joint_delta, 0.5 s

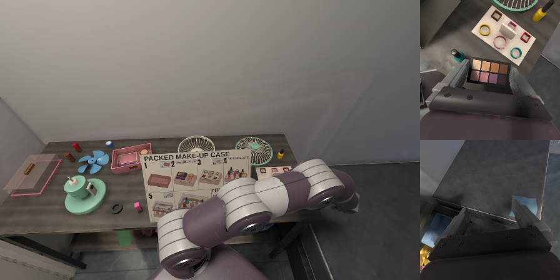R joints 93 -15 33 140 88 47 30, 212 -426 262, 71 -27 -65, -35 -94 0, 94. L joints -33 58 14 67 137 -57 133, 524 36 78, 21 54 -81, 94 -35 1, 89. Torso joints 726. Base. Head 42 46. Camera 3 51 804, 52 46 -72, 66 -75 0

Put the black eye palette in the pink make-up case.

L539253538698461520499490 B500500500
